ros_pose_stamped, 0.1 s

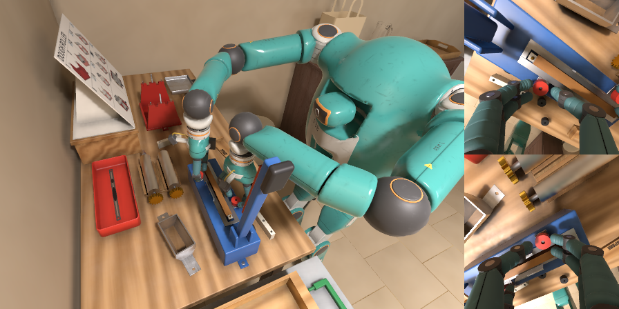R 540 -65 105, 0 0 -100, -46 -89 0, 28, tips 0 -23 145, 12 22 146, -12 22 146. L 476 60 104, 1 0 -100, 52 -86 0, 28, tips 0 23 145, 12 -22 146, -12 -21 146. Base. Camera 696 432 654, -34 -66 -67, -91 41 7
right_pose: {position: {x: 0.5402, y: -0.0649, z: 0.1048}, orientation: {x: 0.971, y: -0.238, z: 0.001, w: 0.002}}
right_gripper: {position: 0.0278}
right_thumb: {thumb_x: 0.0000, thumb_y: -0.0230, thumb_z: 0.1454}
right_index: {index_x: 0.0115, index_y: 0.0217, index_z: 0.1464}
right_middle: {middle_x: -0.0115, middle_y: 0.0220, middle_z: 0.1461}
left_pose: {position: {x: 0.4755, y: 0.0598, z: 0.1044}, orientation: {x: 0.964, y: 0.267, z: 0.003, w: 0.000}}
left_gripper: {position: 0.0278}
left_thumb: {thumb_x: 0.0000, thumb_y: 0.0232, thumb_z: 0.1451}
left_index: {index_x: 0.0115, index_y: -0.0219, index_z: 0.1461}
left_middle: {middle_x: -0.0115, middle_y: -0.0215, middle_z: 0.1462}
base: {forward: 0.0000, left: 0.0000, turn_left: 0.000}

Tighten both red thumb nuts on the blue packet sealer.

right_pose: {position: {x: 0.5396, y: -0.0661, z: 0.1047}, orientation: {x: 1.000, y: -0.005, z: 0.002, w: 0.002}}
right_gripper: {position: 0.0280}
right_thumb: {thumb_x: 0.0000, thumb_y: -0.0231, thumb_z: 0.1454}
right_index: {index_x: 0.0115, index_y: 0.0212, index_z: 0.1463}
right_middle: {middle_x: -0.0115, middle_y: 0.0222, middle_z: 0.1461}
left_pose: {position: {x: 0.4764, y: 0.0603, z: 0.1044}, orientation: {x: 0.875, y: 0.485, z: 0.003, w: 0.000}}
left_gripper: {position: 0.0277}
left_thumb: {thumb_x: 0.0000, thumb_y: 0.0233, thumb_z: 0.1451}
left_index: {index_x: 0.0115, index_y: -0.0223, index_z: 0.1460}
left_middle: {middle_x: -0.0115, middle_y: -0.0216, middle_z: 0.1461}
base: {forward: -0.0002, left: 0.0001, turn_left: 0.000}
